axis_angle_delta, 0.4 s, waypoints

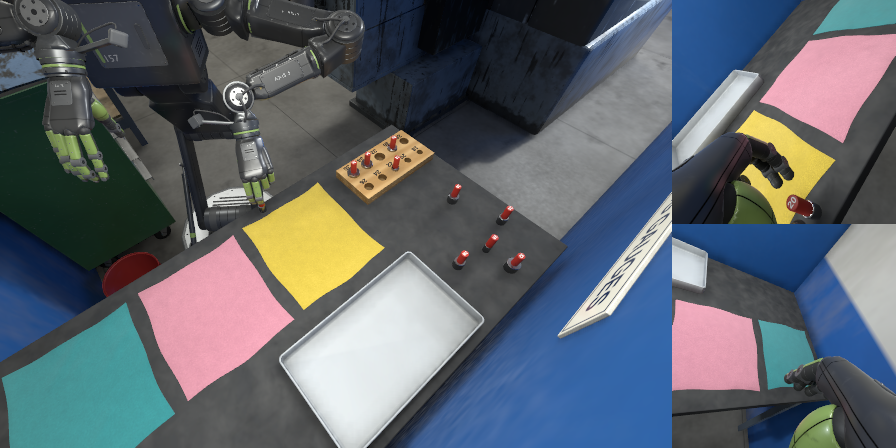R 424 45 273, 0 0 -100, 100 0 0, 96, tips 15 -12 123, 21 106 124, 4 106 125, -13 107 122, -28 104 102. L 379 281 80, 1 -1 -100, -98 -19 -1, 39, tips 15 -19 124, 24 -74 125, 6 -74 125, -10 -40 66, -21 -39 60. Base. Camera 916 457 705, -56 3 -83, 7 100 -1

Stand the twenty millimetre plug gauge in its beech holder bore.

right position: 0.0 0.0 0.0
left position: 0.2 0.3 -3.4; gripper: 3.9; thumb: 0.0 0.1 0.0; index: 0.0 -0.1 0.0; middle: 0.0 0.0 0.0; ring: 0.0 0.0 0.0; little: 0.0 0.0 0.0
